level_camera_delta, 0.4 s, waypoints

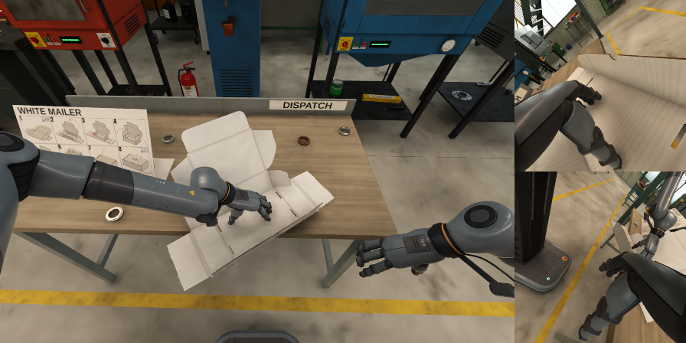R 312 555 165, 9 100 0, -99 9 8, 96, tips 17 -13 122, 29 106 123, 6 107 124, -18 107 121. L -24 648 349, 1 100 1, -98 2 -19, 96, tips 16 13 122, 29 -106 123, 6 -109 124, -18 -106 121. Base. Head 0 50. Camera 1464, 0 77 64, 100 0 0

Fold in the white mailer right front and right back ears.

R500500501500500500500t500500499i500500500m500500501r500500500 L513507490498520504500t500500500i500501501m500503502r500500500 B500500500
